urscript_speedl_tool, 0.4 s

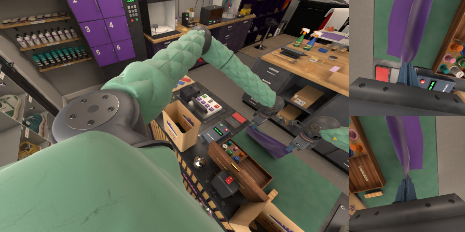R 618 652 306, 0 100 0, 84 0 55, 3. L 512 684 472, 0 100 0, -84 0 -55, 3. Base. Head 55 50. Camera 1696, -1 77 64, 100 1 0

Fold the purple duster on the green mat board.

speedl(in_tool([-0.001, -0.062, 0.059, 0.00, 0.00, 0.00]), a=5) # right
rq_move(243) # right
speedl(in_tool([-0.001, 0.062, 0.059, 0.00, 0.00, 0.00]), a=5) # left
rq_move(245) # left
set_base([0.000, 0.000, 0.000])
set_head([0.00, 0.00])
